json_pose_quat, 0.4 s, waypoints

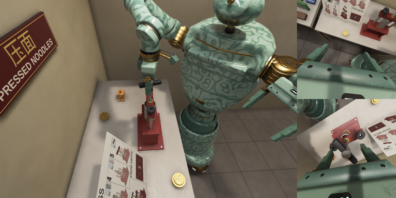R 453 -129 342, 0 0 -100, 84 54 0, 85. L 388 248 378, 44 -30 -85, -62 -78 -5, 110. Base. Camera 806 177 734, -52 -47 -71, -67 74 0
{"right": {"position": [0.453, -0.129, 0.342], "rotation": [0.003, -0.481, -0.877, -0.001], "gripper": 0.085}, "left": {"position": [0.388, 0.248, 0.378], "rotation": [0.067, 0.905, -0.325, 0.268], "gripper": 0.110}, "base": [0.000, 0.000, 0.000]}

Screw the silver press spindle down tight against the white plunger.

{"right": {"position": [0.453, -0.118, 0.343], "rotation": [0.003, -0.443, -0.896, 0.000], "gripper": 0.084}}
